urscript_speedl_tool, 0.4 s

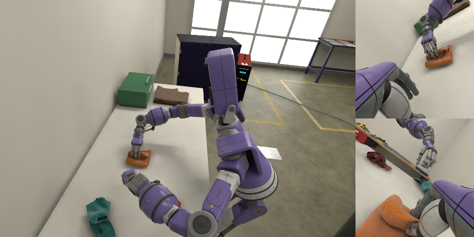R -160 953 1022, -3 91 -42, -6 -42 -91, 4, tips 14 34 125, 22 53 126, 5 53 128, -13 49 122. L -141 858 711, -10 98 18, 45 21 -87, 36, tips 15 -21 124, 21 -72 125, 4 -73 126, -13 -73 121. Base. Camera 991, 5 54 84, 100 -9 0

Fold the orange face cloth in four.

speedl(in_tool([0.002, -0.012, -0.006, 0.08, 0.01, 0.00]), a=5) # right
rq_move(255) # right
set_thumb([0.000, 0.000, 0.000]) # right
set_index([0.000, 0.000, 0.000]) # right
set_middle([0.000, 0.000, 0.000]) # right
set_ring([0.000, 0.000, 0.000]) # right
speedl(in_tool([0.000, 0.000, 0.000, 0.00, 0.00, 0.00]), a=5) # left
rq_move(158) # left
set_thumb([0.000, 0.000, 0.000]) # left
set_index([0.000, 0.000, 0.000]) # left
set_middle([0.000, 0.000, 0.000]) # left
set_ring([0.000, 0.000, 0.000]) # left
set_base([0.000, 0.000, 0.000])
